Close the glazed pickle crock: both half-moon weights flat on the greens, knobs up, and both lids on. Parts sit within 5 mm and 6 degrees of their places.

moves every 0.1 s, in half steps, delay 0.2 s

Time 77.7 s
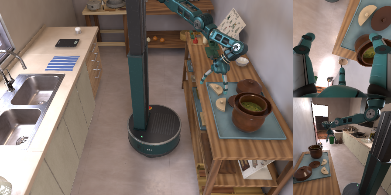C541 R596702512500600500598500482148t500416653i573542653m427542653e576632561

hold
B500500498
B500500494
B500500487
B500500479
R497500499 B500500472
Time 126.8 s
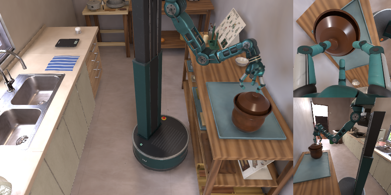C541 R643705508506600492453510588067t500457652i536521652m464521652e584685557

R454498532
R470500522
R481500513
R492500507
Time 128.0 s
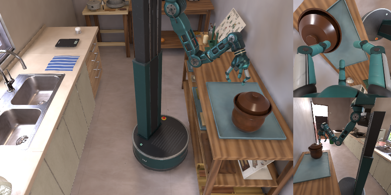C541 R628702519505600493453509588070t500456652i537521652m463521652e575692563

hold
hold
hold
hold
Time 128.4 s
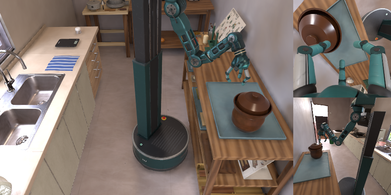C541 R628702519505600493453509588070t500456652i537521652m463521652e576692563

done
